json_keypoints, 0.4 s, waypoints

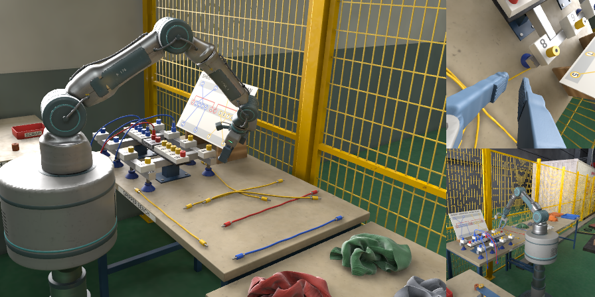R 634 76 975, -7 48 -87, 71 64 30, 24. Base. Camera -146 -1365 1599, 44 83 -34, 89 -46 4
{"arm": {"points": [642.0, 18.3, 1080.1, 618.1, 62.3, 968.8, 649.5, 90.5, 982.0]}, "base": [0.0, 0.0, 0.000]}

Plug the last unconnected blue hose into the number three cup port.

{"arm": {"points": [591.3, -42.2, 1059.6, 567.2, 24.2, 960.1, 611.1, 28.9, 962.5]}, "base": [0.1, 0.0, 0.000]}
